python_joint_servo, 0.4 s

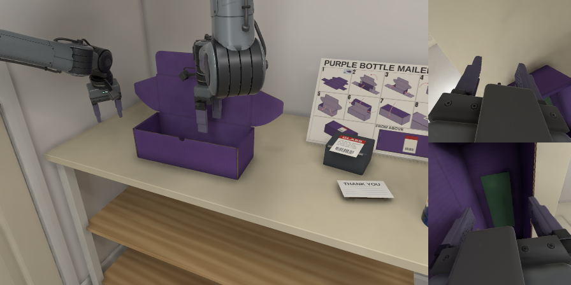R joints -14 10 -34 104 3 -86 121, 278 -84 149, 1 0 -100, -100 -4 -1, 94. L joints -36 17 -19 113 29 -65 49, 226 274 132, 18 18 -97, 79 -61 4, 60. Torso joints 762. Base. Camera -533 -510 567, 78 40 -47, 44 -90 -3
right.servo_j([-0.247, 0.182, -0.602, 1.811, 0.047, -1.497, 2.105])
right.gripper.move(0.094)
left.servo_j([-0.627, 0.292, -0.324, 1.966, 0.514, -1.140, 0.863])
left.gripper.move(0.060)
torso.move(0.762)
base.move(0.000, 0.000, 0.000)

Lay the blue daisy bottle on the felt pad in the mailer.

right.servo_j([-0.477, 0.211, -0.316, 2.006, -0.039, -1.464, 1.870])
left.servo_j([-0.627, 0.293, -0.324, 1.966, 0.516, -1.140, 0.862])
